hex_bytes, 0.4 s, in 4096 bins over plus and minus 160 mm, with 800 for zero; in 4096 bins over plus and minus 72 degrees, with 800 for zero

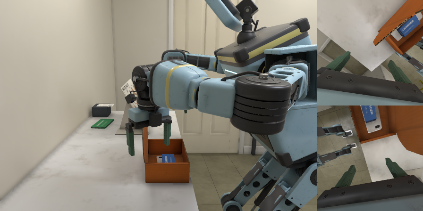R 73 270 1046, 0 100 0, -100 0 1, 87. L -28 281 664, 0 100 6, 85 -3 53, 110. Base. Camera 1223, 0 23 97, 100 1 0

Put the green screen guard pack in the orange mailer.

80080080080080080035780F49976582E7C1732000800800800
